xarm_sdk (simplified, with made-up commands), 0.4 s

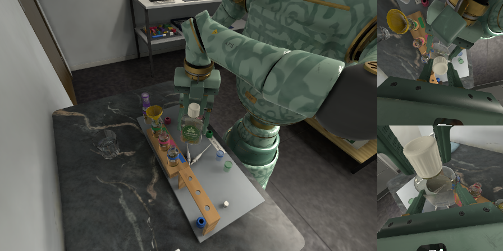R 424 32 150, 52 68 -52, 79 -61 0, 71. L 425 34 239, 0 0 -100, -87 50 0, 34. Base. Camera 645 369 607, -35 -57 -74, -88 47 6
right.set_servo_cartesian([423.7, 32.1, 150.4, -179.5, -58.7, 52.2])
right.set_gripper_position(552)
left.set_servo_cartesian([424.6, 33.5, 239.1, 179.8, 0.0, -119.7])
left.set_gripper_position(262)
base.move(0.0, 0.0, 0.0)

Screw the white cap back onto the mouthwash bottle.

right.set_servo_cartesian([423.0, 31.9, 150.9, -179.1, -58.8, 52.0])
right.set_gripper_position(480)
left.set_servo_cartesian([424.4, 34.2, 238.5, 179.8, 0.0, -138.8])
left.set_gripper_position(225)
